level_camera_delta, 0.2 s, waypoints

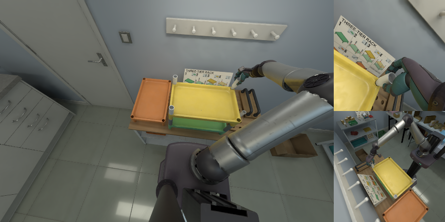R 498 591 568, 1 100 0, 10 0 99, 26, tips 15 24 124, 23 65 125, 6 65 125, -10 43 56, -21 40 52. Base. Camera 958, 0 88 48, 100 0 0

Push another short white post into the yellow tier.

R500514500500500500485t501512497i499494498m499494498r500500499l500500500
